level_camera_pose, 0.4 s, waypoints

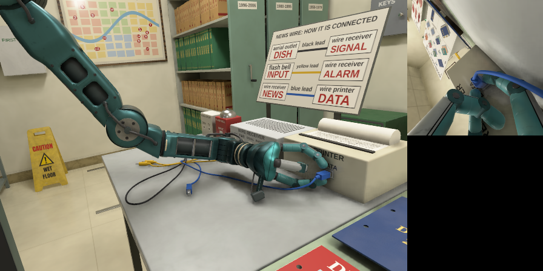R 237 247 512, 93 18 -33, 26 32 91, 28, tips 0 29 103, 20 11 156, -14 8 150. Base. Camera 298, -2 27 96, 100 8 0
R559562378593518467526532591028t500500500i500500500m500500500 B500500500

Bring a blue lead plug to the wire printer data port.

R559562378593518467526531591037t500501502i495497498m483510506
